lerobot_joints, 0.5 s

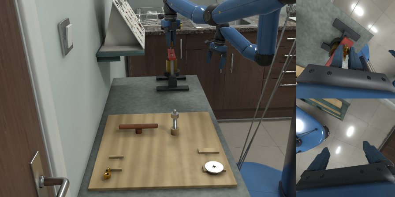R joints 46 -10 126 7 -111 90, 307 -412 851, 15 1 -99, 72 -69 10, 94. L joints -45 64 41 0 -104 169, 548 -249 1019, 0 0 -100, -83 -56 0, 19. Torso joints 661. Base. Camera 340 1360 1408, 19 -89 -40, -98 -19 -4
{"right_j1.pos": 46.0, "right_j2.pos": -9.5, "right_j3.pos": 126.4, "right_j4.pos": 7.4, "right_j5.pos": -111.1, "right_j6.pos": 90.5, "right_grip.pos": 100, "left_j1.pos": -44.8, "left_j2.pos": 63.9, "left_j3.pos": 40.5, "left_j4.pos": 0.0, "left_j5.pos": -104.4, "left_j6.pos": 168.7, "left_grip.pos": 21, "t1.pos": 661.1, "forward.pos": 0.0, "left.pos": 0.0, "turn_left.pos": 0.0}

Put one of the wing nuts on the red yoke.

{"right_j1.pos": 46.0, "right_j2.pos": -9.5, "right_j3.pos": 126.4, "right_j4.pos": 7.4, "right_j5.pos": -111.1, "right_j6.pos": 90.5, "right_grip.pos": 100, "left_j1.pos": -44.8, "left_j2.pos": 63.0, "left_j3.pos": 39.0, "left_j4.pos": 0.0, "left_j5.pos": -102.0, "left_j6.pos": 168.7, "left_grip.pos": 12, "t1.pos": 661.1, "forward.pos": -0.1, "left.pos": -0.1, "turn_left.pos": 0.0}
